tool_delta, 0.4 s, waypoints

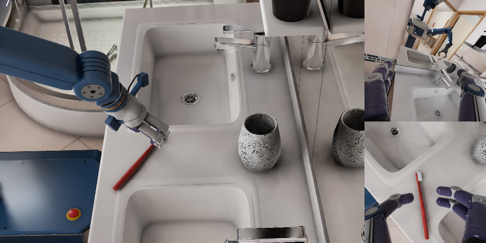R -128 854 869, 33 91 25, 78 -12 -61, 40, tips 0 -29 129, 12 28 131, -12 28 131. L -40 666 1456, 90 15 -41, -32 -40 -86, 126, tips 0 75 145, 12 -74 147, -12 -74 147. Camera 916, -4 69 73, 100 7 0

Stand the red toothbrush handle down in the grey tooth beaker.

R491488503511499494499t500500500i500500500m500500500 L500500501499500500500
